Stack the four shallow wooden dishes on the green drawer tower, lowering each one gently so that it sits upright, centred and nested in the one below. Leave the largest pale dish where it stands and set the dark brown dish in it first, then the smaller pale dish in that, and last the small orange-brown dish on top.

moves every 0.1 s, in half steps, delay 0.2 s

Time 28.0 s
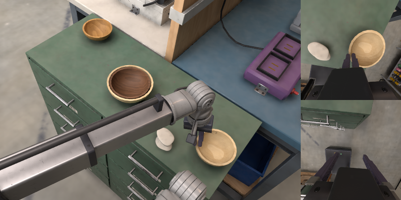C553 R531696298500600500577500436080e514632280 L556695356519598495595481475006e522632346

R500438500e500454500 L500438500e496454500
R498444499e500454500 L498444499e498454499
R498458499e500460500 L498458499e503460499
L498476499500500500500
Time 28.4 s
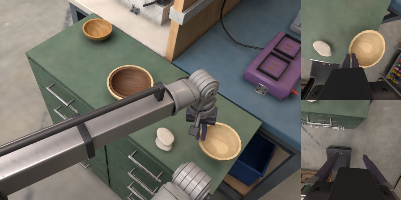C553 R531685298500600500577500436080e514622280 L556684356519598495595480475006e522622346

hold
hold
hold
hold
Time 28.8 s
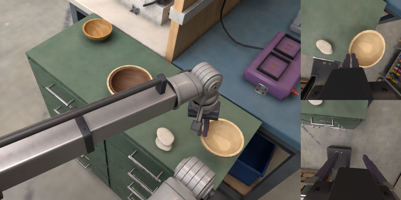C553 R531682298500600500577500436080e514620280 L556681356519598495595480475006e522620346

L481496514500494500500
L460496528500488500500
L437498545500482500500
L425498553502478501500
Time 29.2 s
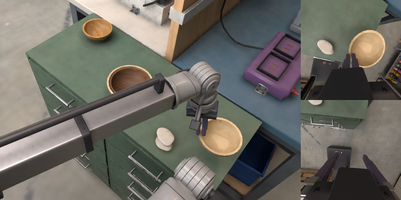C553 R531682298500600500577500436080e514620280 L551681359519598496596480481006e519620348

L415498562501474503500
L410498564501474503500
L409498565501474503500
L411498566501472503500
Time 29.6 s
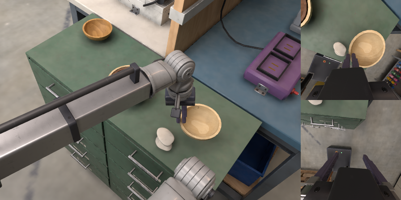C553 R531682298500600500577500436080e514620280 L536681370519598499598481496006e504620356

L413498565501472503500
L413498565501474503500
L413498565501474503500
L413498567501472503500
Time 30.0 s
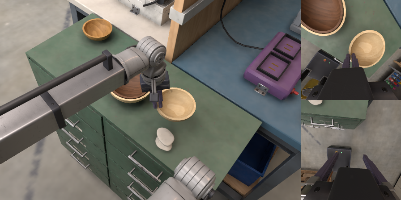C553 R531682298500600500577500436080e514620280 L518681384517599503597483514006e489620364

L414498568501472503500
L415498566501474503500
L422498560501476503500
L431498553500478500500
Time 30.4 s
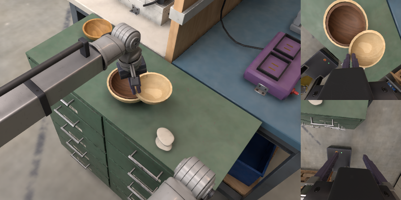C553 R531682298500600500577500436080e514620280 L500682397514599506593485533006e475620374

L446498544500482500500
L459498535502486501500
L473498521501490503500
L485498511
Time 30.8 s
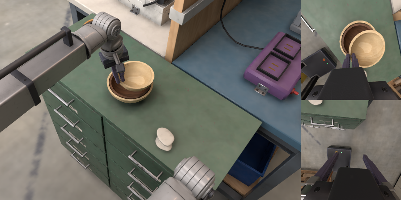C553 R531682298500600500577500436080e514620280 L489682407513599508588485545006e466620381

hold
hold
hold
hold
